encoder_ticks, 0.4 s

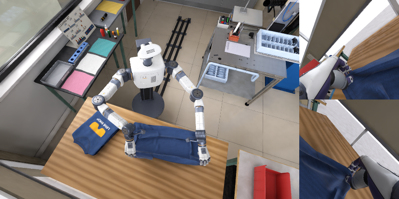R joints 101 41 -96 82 64 -64 55, 714 -236 130, 10 -1 -99, 99 -11 10, 1, tips 16 43 122, 21 59 125, 4 59 124, -13 55 122, -28 57 109. L joints 87 24 -95 40 67 -23 24, 877 259 73, 45 3 -89, -89 15 -44, 1, tips 16 -42 122, 21 -59 125, 3 -58 125, -13 -54 122, -27 -55 109. Torso joints 552. Base. Camera 930 -147 1333, -47 9 -88, 19 98 -1
3194,2513,952,2985,2775,1318,2674,1,16,43,122,21,59,125,4,59,124,-13,55,122,-28,57,109,3040,2326,964,2501,2807,1782,2319,1,16,-42,122,21,-59,125,3,-58,125,-13,-54,122,-27,-55,109,552,0,0,2048

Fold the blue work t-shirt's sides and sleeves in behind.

3198,2519,953,3003,2771,1306,2688,0,16,51,119,20,50,122,4,57,123,-13,54,122,-28,57,109,3040,2329,967,2503,2819,1780,2310,0,16,-53,118,21,-50,122,4,-54,123,-12,-54,121,-27,-55,109,552,0,0,2048
